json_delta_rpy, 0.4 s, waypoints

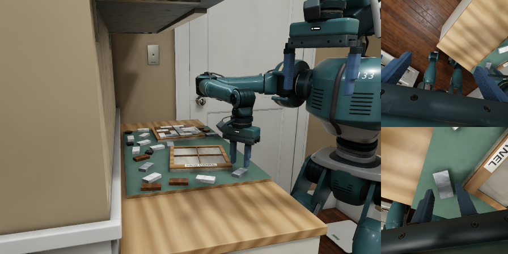R 357 -189 59, -1 -1 -100, 17 -99 1, 38. L 480 96 335, 0 0 -100, 0 -100 0, 110. Base. Camera 1024 361 398, -62 -74 -25, -77 64 -1

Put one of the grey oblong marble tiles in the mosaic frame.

{"right": {"position": {"x": -1.6, "y": 0.6, "z": -26.2}, "rotation": {"roll": 0.6, "pitch": -0.5, "yaw": 0.7}}, "left": {"position": {"x": 0.0, "y": 0.1, "z": 0.0}}, "base": {"forward": -0.1, "left": 0.0, "turn_left": 0.0}}
